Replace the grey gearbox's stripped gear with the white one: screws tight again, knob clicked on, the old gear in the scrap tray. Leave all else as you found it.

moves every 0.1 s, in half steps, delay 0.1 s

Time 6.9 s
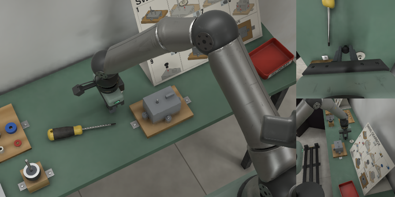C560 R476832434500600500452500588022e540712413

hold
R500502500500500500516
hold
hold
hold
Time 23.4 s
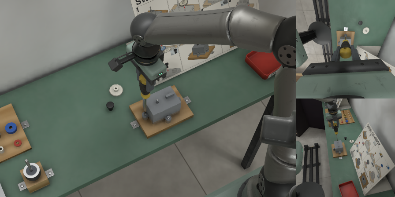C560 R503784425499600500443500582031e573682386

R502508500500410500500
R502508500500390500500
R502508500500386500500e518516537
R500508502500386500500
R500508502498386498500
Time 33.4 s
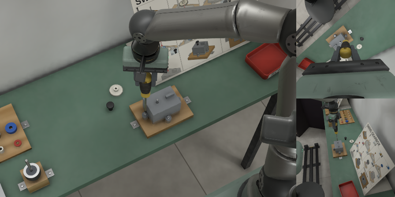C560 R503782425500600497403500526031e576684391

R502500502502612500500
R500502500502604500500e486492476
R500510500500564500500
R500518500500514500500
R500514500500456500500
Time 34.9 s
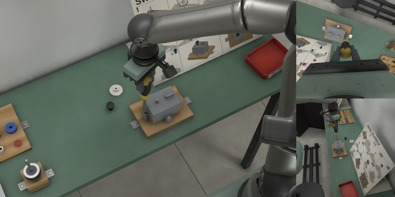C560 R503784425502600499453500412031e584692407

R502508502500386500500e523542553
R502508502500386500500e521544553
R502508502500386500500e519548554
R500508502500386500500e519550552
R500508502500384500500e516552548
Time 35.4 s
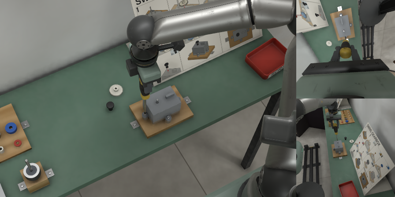C560 R503784425502600502555500416031e589704420

R500508502500384500500e514556546
R500508502498386500500e513558544
R500508502498386500500e511558543
R500508500500386500500e511558541
R502508500500386500500e508560537
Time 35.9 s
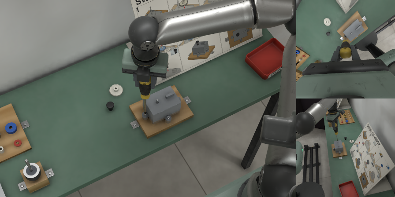C560 R503784425500600503600500508031e592718431

R500508502498394500500e506556534
R500508502498432500500e504538522
hold
hold
hold
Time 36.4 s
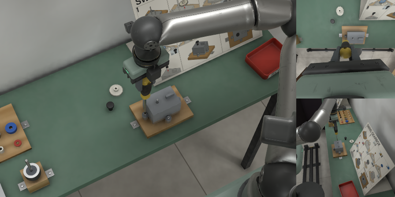C560 R503784425498600503583500555031e593725435

R500496500
R500486500500506500500
R502486500500546500500
R502492500500590500500e498456474
R500496500500608500500e493450469
R500500502500610500500
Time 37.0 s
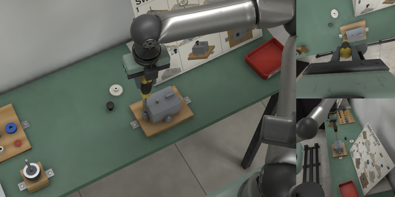C560 R503782425500600503599500513031e593716430

R500500500500612500500
R500498500500612500500e487450460
R500498500500612500500
R500500500500612500500e485454456
R500500500502612500500
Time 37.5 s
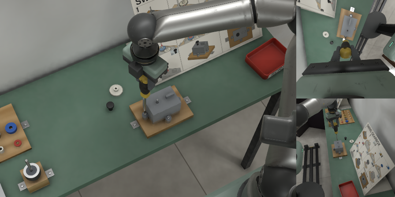C560 R503782425502600501559500419031e589702418

R500500500500612500500e480456455
R500498498500612500500
R500500500500610500500e480464453
R500500500500612500500
R500500500500612500500e478470453
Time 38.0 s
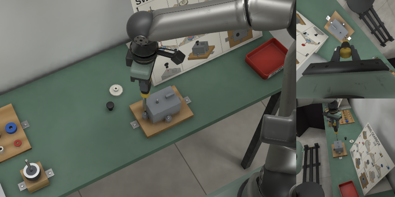C560 R503782425503600499458500409031e583691405

R500498500500612500500
R500498500500610500500e479476457
R500498500500610500500
R500500500502612500500e479480461
R500500500502612500500
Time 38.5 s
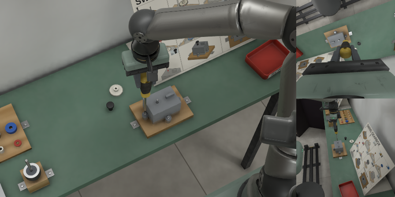C560 R503782425500600497400500494031e577684393

R500500500500612500500
R500500500500612500500
R500502500500604500500e488492476
R500510500500564500500
R500518500500514500500
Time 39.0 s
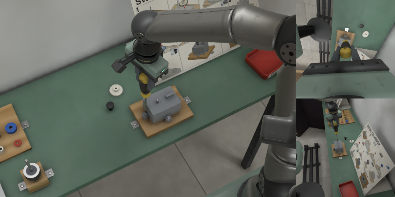C560 R503782425498600498441500581031e573682386

R500514500500456500500
R502508500500410500500e513510528
R502508500500390500500e518516537
R502508500500386500500e519518541
R500508500500384500500e519520543
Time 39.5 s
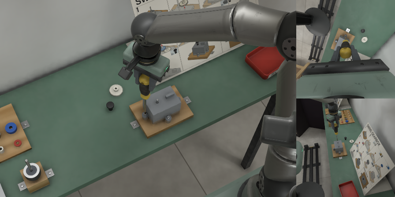C560 R503784425499600498405500531031e577684392

R500508502500384498500e520522545
R502508502498386500500e520526547
R502508502498386500500e522528549
R502508500500384500500e523532551
R502508500500384500500e523536553
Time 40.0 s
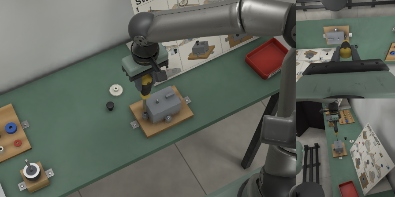C560 R503784425502600498427500431031e582691404

R502508502500386500500e523538553
R502508502498386498500e521542553
R500508502500386498500e519544552
R502508502500386500500e519546552
R502508502498386500500e520550549
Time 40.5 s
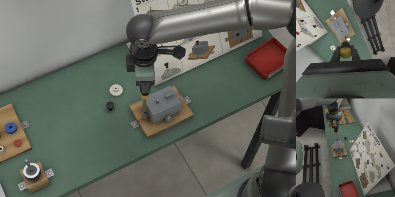C560 R503784425503600501526500403031e588701417

R500508502498386500500e518552548
R500508502500386500500e516556548
R500508502500384500500e514556546
R500508502498386500500e513558542
R500508500498386500500e511558539
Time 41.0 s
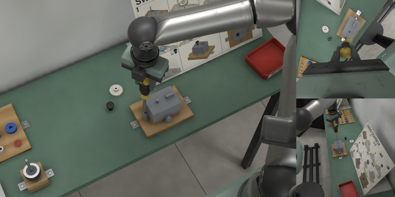C560 R503783425501600503597500476031e592715429

R500508500500386500500e508560537
R502508500500394500500e506558536
R502508502498432500500e504538522
Re501516508
R500508500
